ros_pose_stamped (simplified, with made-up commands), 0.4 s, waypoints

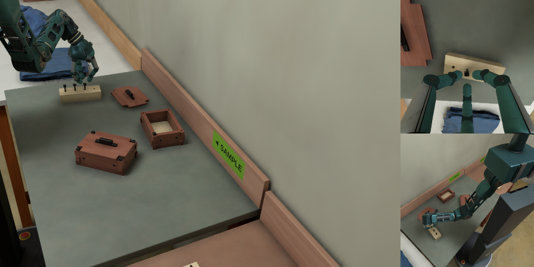R 200 410 91, 0 0 -100, -100 0 0, 24, tips 0 -20 153, 18 10 153, -17 10 153. Base. Camera 560 -1072 860, 7 82 -56, 100 -4 7
pose: {position: {x: 0.1997, y: 0.4099, z: 0.0905}, orientation: {x: 0.706, y: -0.708, z: 0.001, w: 0.001}}
gripper: {position: 0.0240}
thumb: {thumb_x: 0.0000, thumb_y: -0.0201, thumb_z: 0.1527}
index: {index_x: 0.0179, index_y: 0.0103, index_z: 0.1528}
middle: {middle_x: -0.0175, middle_y: 0.0101, middle_z: 0.1529}
base: {forward: 0.0000, left: 0.0000, turn_left: 0.000}

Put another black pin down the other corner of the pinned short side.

pose: {position: {x: 0.2008, y: 0.4085, z: 0.0712}, orientation: {x: 0.713, y: -0.701, z: 0.002, w: -0.001}}
gripper: {position: 0.0244}
thumb: {thumb_x: 0.0000, thumb_y: -0.0208, thumb_z: 0.1525}
index: {index_x: 0.0179, index_y: 0.0100, index_z: 0.1520}
middle: {middle_x: -0.0182, middle_y: 0.0106, middle_z: 0.1523}
